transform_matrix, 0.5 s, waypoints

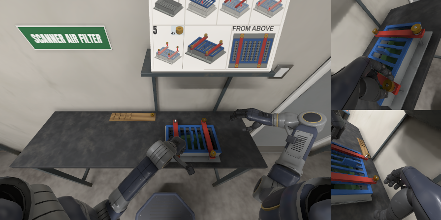R 453 -378 181, 21 31 -93, 53 76 38, 65, tips 15 7 124, 21 86 126, 4 87 125, -12 87 122, -28 89 109. L 335 -62 101, 0 0 -100, -82 58 0, 3, tips 0 -34 125, 30 -60 126, 7 -45 70, -10 -41 62, -21 -41 56. Base. Head 0 49. Camera 111 -2 685, 66 0 -75, 0 -100 0
right matrix: -0.820 0.533 0.211 0.453 0.573 0.758 0.311 -0.378 0.006 0.376 -0.927 0.181; gripper: 0.065; thumb: 0.015 0.007 0.124; index: 0.021 0.086 0.126; middle: 0.004 0.087 0.125; ring: -0.012 0.087 0.122; little: -0.028 0.089 0.109
left matrix: -0.577 -0.817 0.003 0.335 -0.817 0.577 -0.001 -0.062 -0.001 -0.003 -1.000 0.101; gripper: 0.003; thumb: 0.000 -0.034 0.125; index: 0.030 -0.060 0.126; middle: 0.007 -0.045 0.070; ring: -0.010 -0.041 0.062; little: -0.021 -0.041 0.056
base: 0.000 0.000 0.000
head: 0.001 0.850

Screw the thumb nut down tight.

right gripper: 0.064; thumb: 0.015 0.006 0.124; ring: -0.013 0.087 0.122
left matrix: -0.578 -0.816 0.002 0.336 -0.816 0.578 0.000 -0.063 -0.001 -0.002 -1.000 0.101; gripper: 0.018; thumb: 0.016 -0.024 0.124; index: 0.016 -0.070 0.125
